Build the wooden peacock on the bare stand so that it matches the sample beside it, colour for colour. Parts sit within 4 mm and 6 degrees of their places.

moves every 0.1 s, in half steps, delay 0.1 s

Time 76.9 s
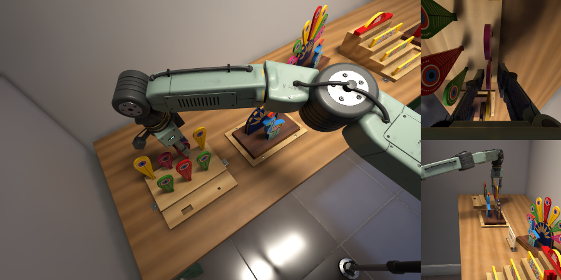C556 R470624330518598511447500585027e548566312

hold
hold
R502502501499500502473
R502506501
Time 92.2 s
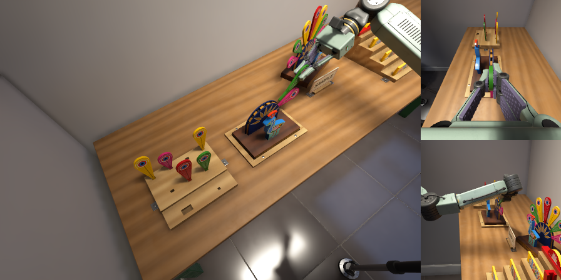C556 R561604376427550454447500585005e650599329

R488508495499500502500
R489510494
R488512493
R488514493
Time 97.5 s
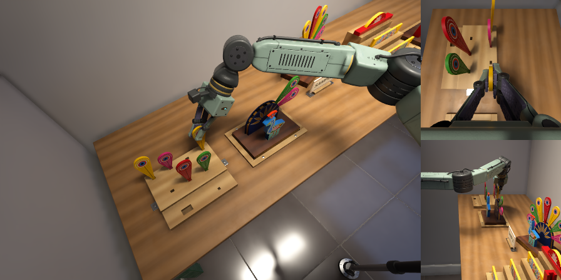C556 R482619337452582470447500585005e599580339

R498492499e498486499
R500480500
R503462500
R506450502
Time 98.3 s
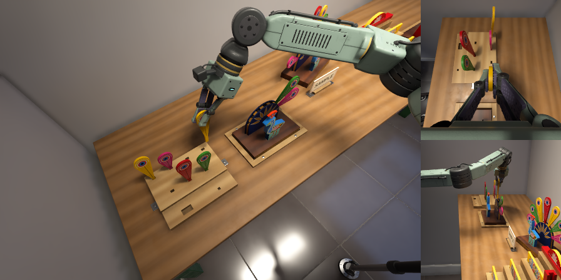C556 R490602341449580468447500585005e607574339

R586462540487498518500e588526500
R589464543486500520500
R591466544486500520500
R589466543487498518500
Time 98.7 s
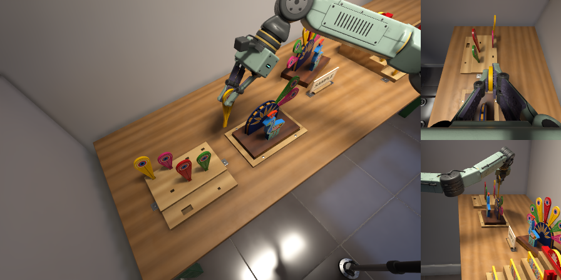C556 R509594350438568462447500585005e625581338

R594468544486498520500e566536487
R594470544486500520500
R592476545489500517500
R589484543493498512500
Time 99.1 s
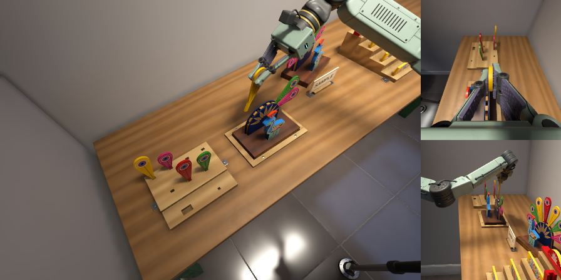C556 R530587360429555456447500585005e638589335

R586496543e533508488
R574508536e527502489
R553514523e519502493
R534516515
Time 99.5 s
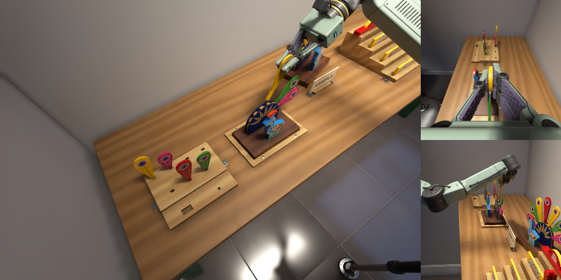C556 R546588367428552455447500585005e645591332

R519512511
R511506506
hold
hold
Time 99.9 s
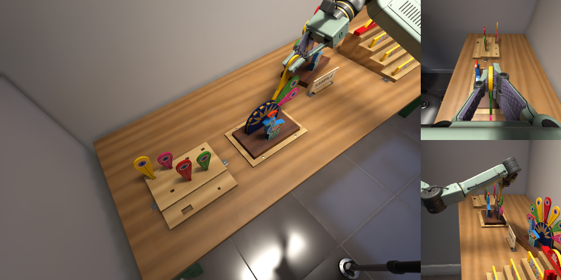C556 R549590369428553455446500584005e646592332

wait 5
R496504499499500502500
R494508498
R493512496497498500500
R494512498
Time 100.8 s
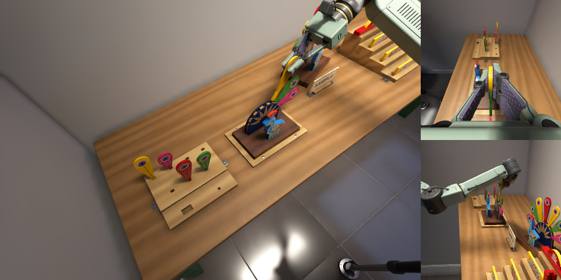C556 R548591369428552454446500584005e645593332

R494516498500500500500
R494520495
R492522494
R491522495
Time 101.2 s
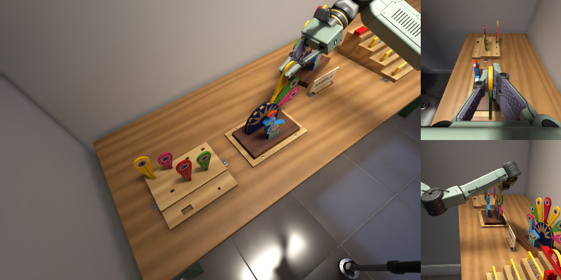C556 R547595368428552454446500584005e646596332

R493518496
R495514496
R497508497
hold
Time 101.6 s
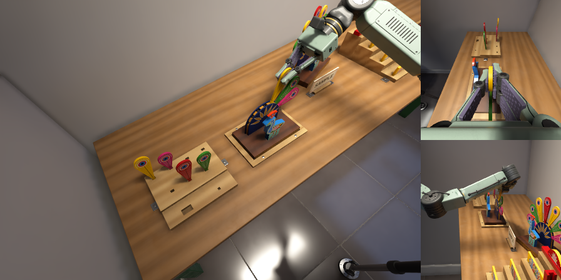C556 R546598367428552454446501584005e646598331

hold
R500500500500500500510
hold
hold
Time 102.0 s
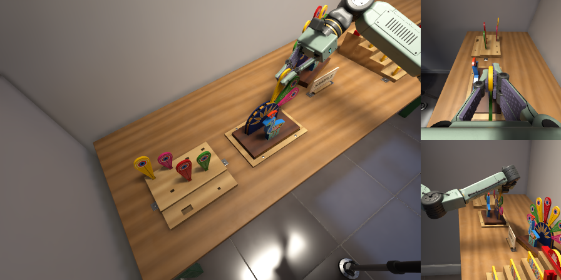C556 R545598367428552453446501584010e646598331

hold
hold
hold
R503498503500500500506
R509494508
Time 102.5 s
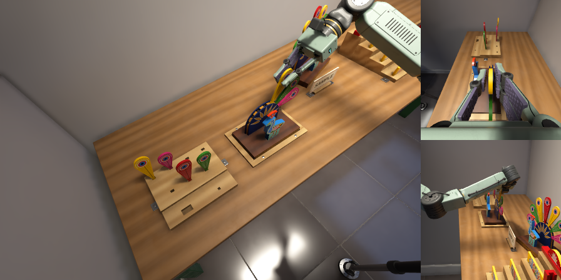C556 R546598367428552453446501584016e646598331

R521484515
R536474522e508474499
R541466526500500500512e504472501
R535462524e499476502
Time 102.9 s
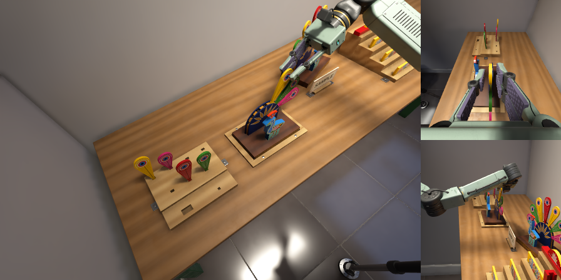C556 R553593372428552454446501584025e646594331

R514462511e493472505
R491464498
R463468482
R439476467
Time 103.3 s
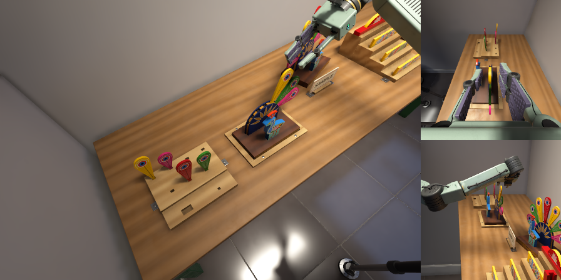C556 R551585371428552454446501584034e644589333

R419486456501500498500
R410498452504500495500e473490511
R409508450505500491500e467480512
R410516452507502488500e464474512
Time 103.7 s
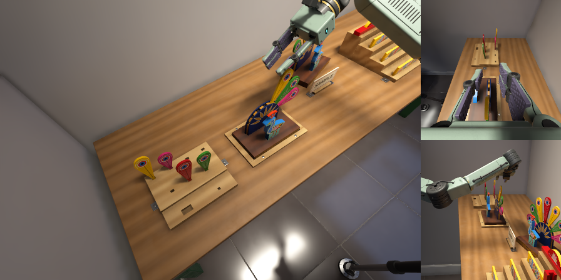C556 R532584361431556455446501584034e638586335

R409524453510502485500
R409528450511500483500
R410536452511500483500
R411536454513502485500e441472508
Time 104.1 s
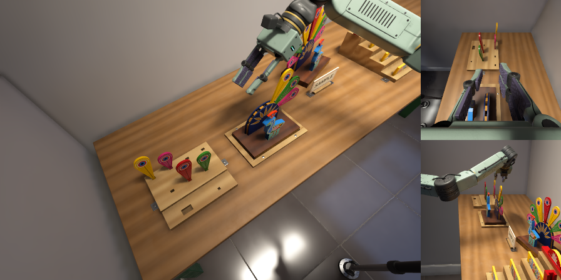C556 R512590351438567460446501584034e626581338

R413540454511502483500e432468506
R416542457510500485500e427470504
R415544458510500485500
R414544457511502486500
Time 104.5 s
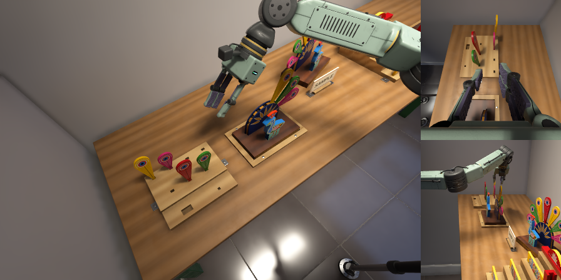C556 R493600341447577465446501584034e610574339

R416546457510502488500
R416546457506502492500e420492490
R415546458503500497500e422500487
R414544457
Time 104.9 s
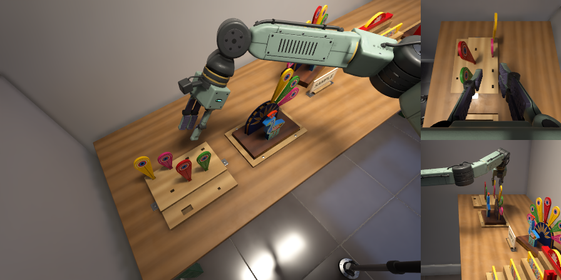C556 R474610331453583469446501584034e591573337

R422546459
R433544465
R448540472502502501493
R467536480
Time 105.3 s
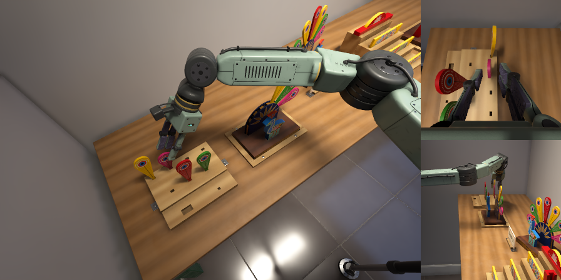C556 R459619323453583470446501584034e577578333

R484526492
R493516496
R496508499
R498502499500500500500
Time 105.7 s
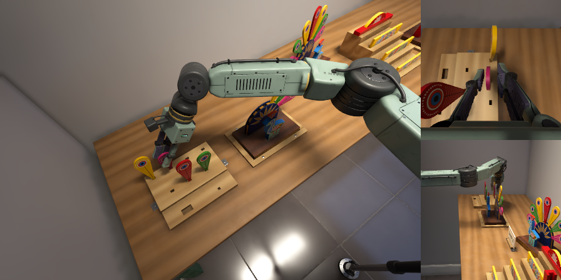C556 R456623321452583470447500585027e575580333

hold
hold
R500504500500500500473
R500506500
R500506500
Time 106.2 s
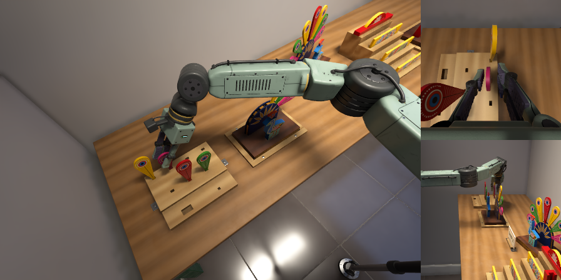C556 R456624321452583470447500585023e575580333

hold
hold
R500498500
R500490500e498486499
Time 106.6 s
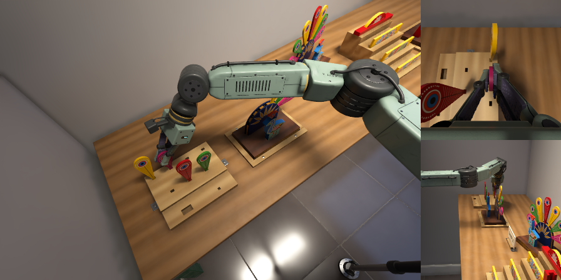C556 R456624321452583470447500585005e575581333

R500478500
R503460500501500498500
R503446500502500494500
R507444504506500489500
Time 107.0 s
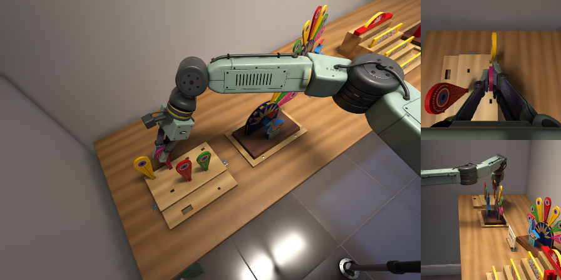C556 R456616321454584471447500585005e574575332

R516456506511498483500
R528472510515498476500
R535488514517500473500
R540500518520500470500e484456479
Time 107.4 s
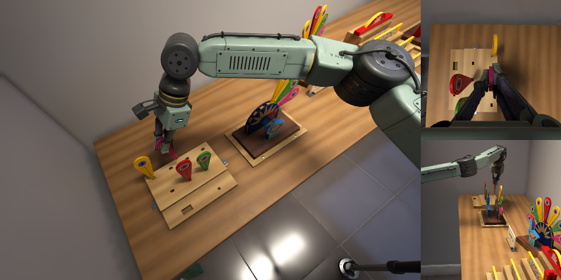C556 R462609323468593480446500584005e571566328

R541510516521500468500
R541516513520500467500
R541518516520500467500
R541518516521500468500
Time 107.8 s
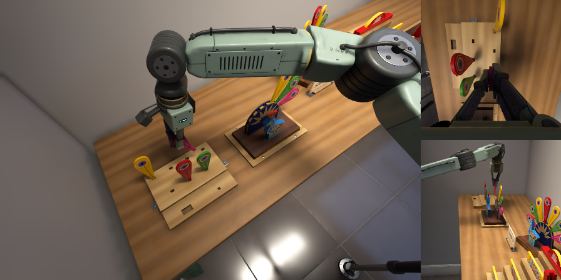C556 R471612327492600495446500584005e566559323

R540518515521500468500
R540516515520500467500e471486476
R540516515520500467500
R541514516521500468500
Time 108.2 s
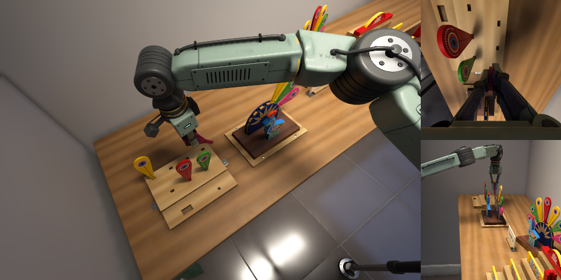C556 R480616330517598510447500585005e561557319

R541512516521500468500
R541510516520500467500
R541510516520500467500
R543512517520500470500
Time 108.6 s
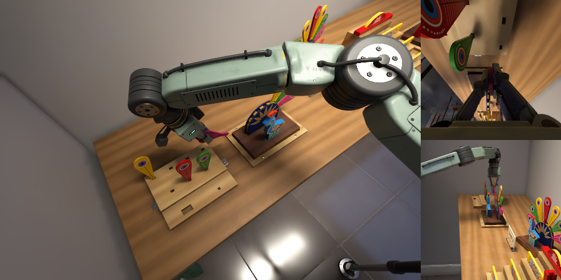C556 R490618334540588524447500585005e556558315

R543512517516500474500e494498492
R540510515510500482500
R535508514506500489500
R522506511504500495500
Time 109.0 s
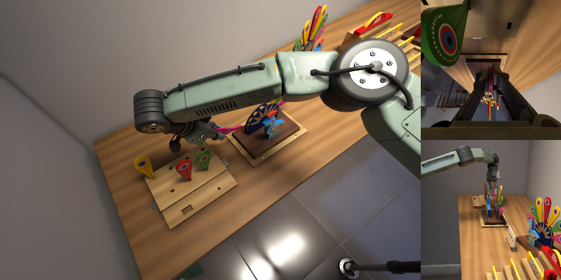C556 R498621337552579532447500585005e556557316

R512504505
R504502501
hold
hold
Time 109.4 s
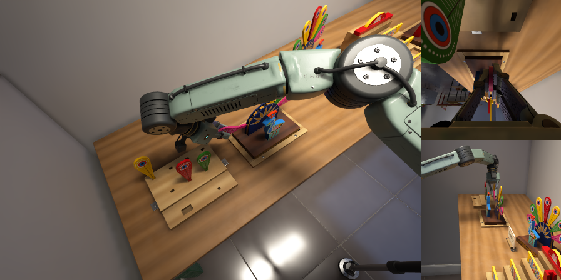C556 R500621338552579533447500585005e557557316

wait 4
R503500503
R507500504500498500500
R511500506
R512502507
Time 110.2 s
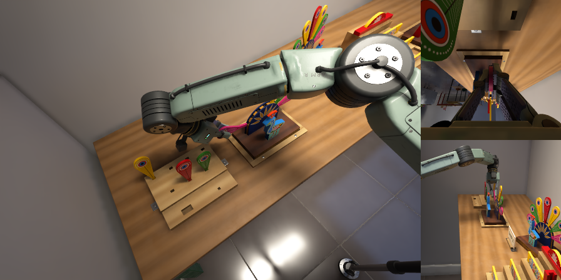C556 R501621339552579533446500584005e559556317

R514506509
R517506511
R518506513
R518506513
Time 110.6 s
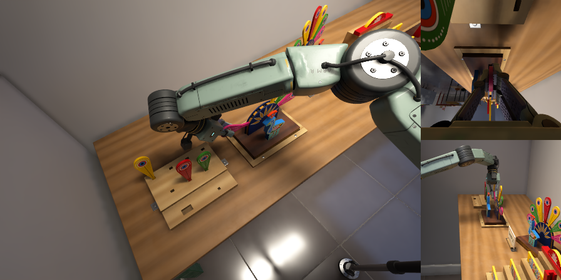C556 R504622341552579533446500584005e561556319

R517506511
R514506509
hold
hold
